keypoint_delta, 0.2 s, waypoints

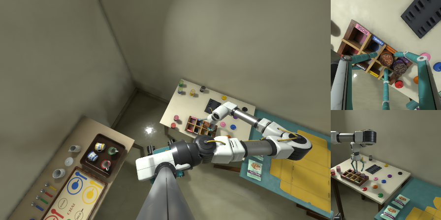R 354 1055 274, 0 100 1, 96 0 -28, 60, tips 0 -36 199, 32 18 199, -31 19 199. Base. Camera 1141, -1 93 36, 100 1 0

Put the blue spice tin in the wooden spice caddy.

R475484543496500500505500497t500500500i501500500m500500500 B500500500
